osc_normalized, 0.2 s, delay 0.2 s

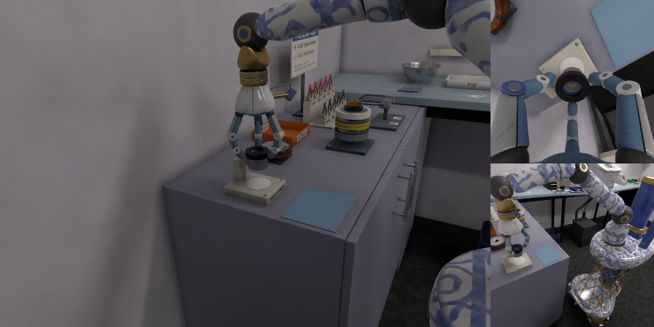R 620 -137 112, -1 1 -100, -42 91 1, 59, tips 0 -38 147, 32 19 146, -33 19 146. Base. Camera 247 488 410, 50 -76 -42, -85 -53 -5

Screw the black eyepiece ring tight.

[0.000, 0.000, 0.000, 0.001, -0.001, 0.246, 0.32, 0.000, 0.017, 0.000, -0.006, -0.003, 0.000, 0.006, -0.003, 0.000, 0.000, 0.000, 0.000]
